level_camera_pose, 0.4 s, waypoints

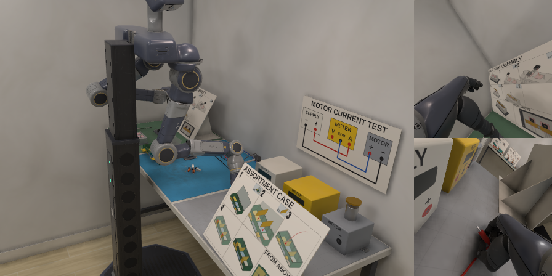R 185 816 1329, 0 100 0, 28 0 -96, 0, tips 18 37 105, 20 48 105, 6 44 72, -10 40 65, -21 39 58. L -178 581 2027, 14 76 63, -3 64 -77, 96, tips 15 12 123, 21 -106 124, 4 -106 125, -13 -107 122, -28 -104 102. Base. Camera 811, 2 36 93, 100 -4 0
R546704582500600500528500404000t500500500i500500500m500500500r500500500l500500500 L455645757514576563497564423096t500500500i500500500m500500500r500500500l500500500 B500500500

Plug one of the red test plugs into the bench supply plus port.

Rt502521488i504483488m500500496r500500496l501501497
